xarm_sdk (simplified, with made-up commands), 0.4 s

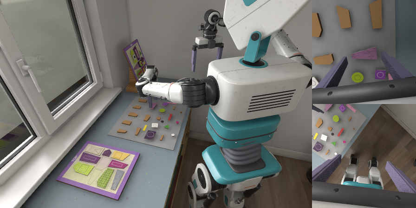R 370 40 1151, 0 0 -100, 0 -100 0, 128. L 588 310 814, 0 0 -100, 86 -50 0, 96. Base. Camera -491 485 1590, 80 -14 -59, -21 -98 -4
right.set_servo_cartesian([370.5, 40.1, 1151.3, -179.9, -0.1, -0.1])
right.set_gripper_position(850)
left.set_servo_cartesian([588.3, 310.4, 814.0, -179.9, 0.3, 59.8])
left.set_gripper_position(636)
base.move(0.0, 0.0, 0.0)

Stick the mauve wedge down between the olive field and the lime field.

right.set_servo_cartesian([370.4, 40.2, 1151.2, -179.9, 0.0, -0.1])
left.set_servo_cartesian([589.2, 310.7, 804.3, -180.2, 0.1, 59.5])
base.move(0.0, -0.1, 0.0)
